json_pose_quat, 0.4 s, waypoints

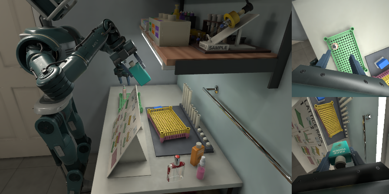R 462 -275 420, 57 -1 -82, 82 -1 57, 56. L 400 231 166, 16 23 -96, 83 -55 1, 58. Base. Camera 417 -1056 670, 10 89 -44, 99 -11 0
{"right": {"position": [0.462, -0.275, 0.420], "rotation": [0.215, 0.679, 0.669, 0.209], "gripper": 0.056}, "left": {"position": [0.400, 0.231, 0.166], "rotation": [0.063, -0.872, -0.468, -0.127], "gripper": 0.058}, "base": [0.000, 0.000, 0.000]}

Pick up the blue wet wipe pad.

{"right": {"rotation": [0.215, 0.679, 0.669, 0.210], "gripper": 0.050}, "left": {"position": [0.524, 0.131, 0.133], "rotation": [0.053, -0.943, -0.260, -0.199]}}
